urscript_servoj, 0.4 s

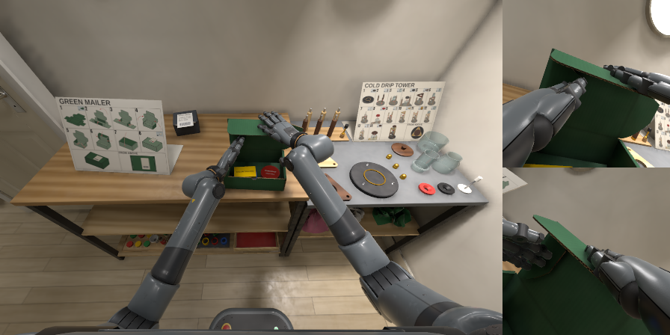R joints 19 17 -22 101 19 -42 6, 675 -78 963, 47 25 -85, 76 38 53, 29, tips 59 103 74, 33 143 96, 6 153 101, -22 144 97. L joints 4 6 -20 103 33 -30 36, 608 6 927, 27 -86 -43, -95 -18 -24, 27, tips 58 -103 74, 33 -142 97, 6 -152 103, -22 -144 97. Torso joints 682. Base. Head 0 49. Camera 126 1 1434, 66 0 -75, 0 -100 0
servoj([0.3345, 0.2964, -0.3789, 1.7638, 0.3257, -0.7334, 0.1107]) # right
rq_move(179) # right
set_thumb([0.059, 0.103, 0.074]) # right
set_index([0.033, 0.143, 0.096]) # right
set_middle([0.006, 0.153, 0.101]) # right
set_ring([-0.022, 0.144, 0.097]) # right
servoj([0.0701, 0.0971, -0.3529, 1.8043, 0.5839, -0.5170, 0.6335]) # left
rq_move(182) # left
set_thumb([0.058, -0.103, 0.074]) # left
set_index([0.033, -0.142, 0.097]) # left
set_middle([0.006, -0.152, 0.103]) # left
set_ring([-0.022, -0.144, 0.097]) # left
set_torso([0.682])
set_base([0.000, 0.000, 0.0000])
set_head([0.0008, 0.8495])

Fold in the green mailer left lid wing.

servoj([0.3436, 0.2970, -0.3860, 1.7415, 0.3254, -0.7488, 0.1079]) # right
rq_move(190) # right
set_thumb([0.060, 0.103, 0.073]) # right
set_index([0.032, 0.135, 0.104]) # right
set_middle([0.006, 0.153, 0.102]) # right
servoj([0.0724, 0.1361, -0.3665, 1.8122, 0.6166, -0.5138, 0.6349]) # left
set_index([0.034, -0.143, 0.096]) # left
set_middle([0.006, -0.152, 0.102]) # left
set_base([0.000, 0.000, 0.0004])
